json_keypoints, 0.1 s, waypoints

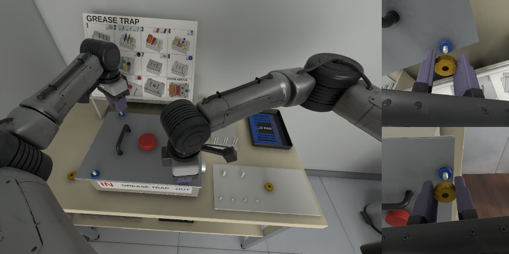R 334 183 209, 0 0 -100, -100 5 0, 27. L 613 369 209, 0 -1 -100, 74 68 -1, 28. Base. Camera 128 222 615, 65 -15 -75, -17 -98 6
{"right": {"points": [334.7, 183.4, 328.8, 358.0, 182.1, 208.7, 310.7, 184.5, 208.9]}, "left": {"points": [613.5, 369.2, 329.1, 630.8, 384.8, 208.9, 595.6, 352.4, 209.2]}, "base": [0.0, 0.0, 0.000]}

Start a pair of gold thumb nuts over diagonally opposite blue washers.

{"right": {"points": [334.2, 184.0, 324.8, 344.3, 183.0, 204.8, 324.3, 184.0, 204.8]}, "left": {"points": [613.2, 369.6, 325.1, 620.5, 375.7, 205.1, 605.7, 362.2, 205.2]}, "base": [0.0, -0.1, 0.000]}
